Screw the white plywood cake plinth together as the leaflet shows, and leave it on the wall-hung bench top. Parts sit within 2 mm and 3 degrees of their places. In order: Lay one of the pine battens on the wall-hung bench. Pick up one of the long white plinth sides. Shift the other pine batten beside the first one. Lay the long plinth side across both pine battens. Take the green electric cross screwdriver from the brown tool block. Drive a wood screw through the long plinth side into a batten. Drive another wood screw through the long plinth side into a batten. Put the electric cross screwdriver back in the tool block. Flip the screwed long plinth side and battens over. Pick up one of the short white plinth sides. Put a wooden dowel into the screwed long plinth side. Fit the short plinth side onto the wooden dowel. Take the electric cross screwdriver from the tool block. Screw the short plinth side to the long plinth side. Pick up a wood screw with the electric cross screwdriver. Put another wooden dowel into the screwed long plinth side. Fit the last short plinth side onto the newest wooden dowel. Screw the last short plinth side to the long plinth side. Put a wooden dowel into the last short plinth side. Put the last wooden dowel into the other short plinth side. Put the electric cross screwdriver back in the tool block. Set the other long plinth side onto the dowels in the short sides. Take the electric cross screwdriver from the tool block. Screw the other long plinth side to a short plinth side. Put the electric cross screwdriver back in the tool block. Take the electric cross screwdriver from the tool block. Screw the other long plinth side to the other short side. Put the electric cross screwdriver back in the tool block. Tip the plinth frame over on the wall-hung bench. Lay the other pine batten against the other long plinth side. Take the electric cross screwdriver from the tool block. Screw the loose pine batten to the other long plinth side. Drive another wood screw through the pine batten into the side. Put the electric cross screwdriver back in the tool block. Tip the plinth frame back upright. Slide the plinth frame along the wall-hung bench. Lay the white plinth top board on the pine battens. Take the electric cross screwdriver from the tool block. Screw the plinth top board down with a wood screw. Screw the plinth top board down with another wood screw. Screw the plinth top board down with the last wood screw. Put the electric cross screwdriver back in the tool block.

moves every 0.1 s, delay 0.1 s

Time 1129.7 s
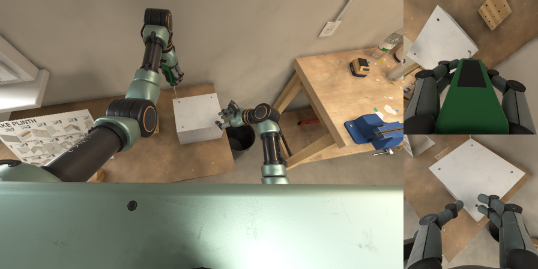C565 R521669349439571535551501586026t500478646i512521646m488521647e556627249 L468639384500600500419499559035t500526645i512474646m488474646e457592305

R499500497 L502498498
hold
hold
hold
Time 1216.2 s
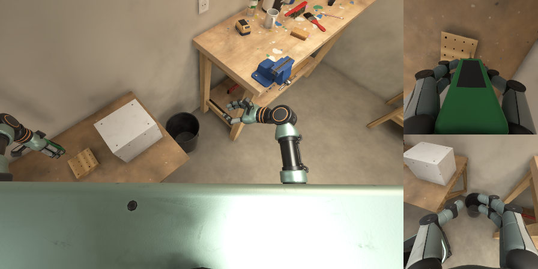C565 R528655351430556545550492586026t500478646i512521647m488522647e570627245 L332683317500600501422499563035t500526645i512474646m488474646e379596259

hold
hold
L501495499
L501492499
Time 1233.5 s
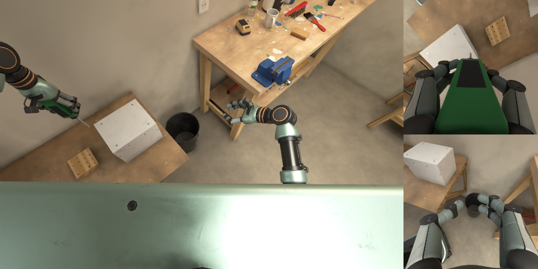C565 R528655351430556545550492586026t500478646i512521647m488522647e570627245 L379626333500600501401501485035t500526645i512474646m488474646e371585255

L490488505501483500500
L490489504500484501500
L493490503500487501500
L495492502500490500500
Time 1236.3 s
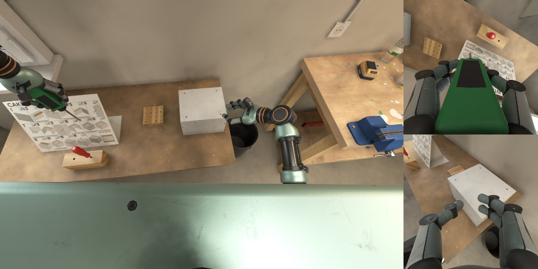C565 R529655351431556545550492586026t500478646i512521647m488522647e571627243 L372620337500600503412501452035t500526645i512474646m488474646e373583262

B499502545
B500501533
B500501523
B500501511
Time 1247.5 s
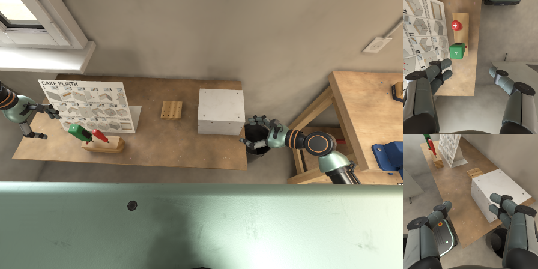C565 R545645323430556545550492586069t500456646i512543647m488542647e606610219 L354641326499600499493499400069t500543645i512457647m488457647e366575248

hold
hold
hold
hold
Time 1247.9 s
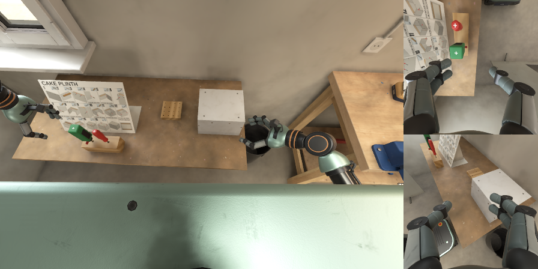C565 R545645323430556545550492586069t500456646i512543647m488542647e606610219 L354641326499600499493499400069t500543645i512457647m488457647e366576248

hold
hold
hold
hold
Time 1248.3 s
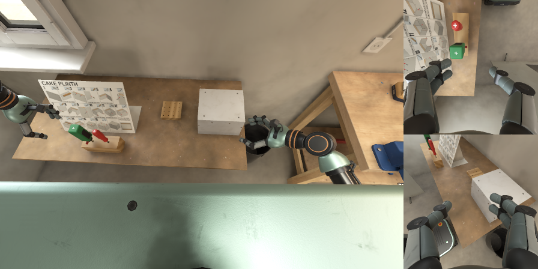C565 R545645323430556545550492586069t500456646i512543647m488542647e606610219 L354641326499600499493499400069t500543645i512457647m488457647e366576248

done
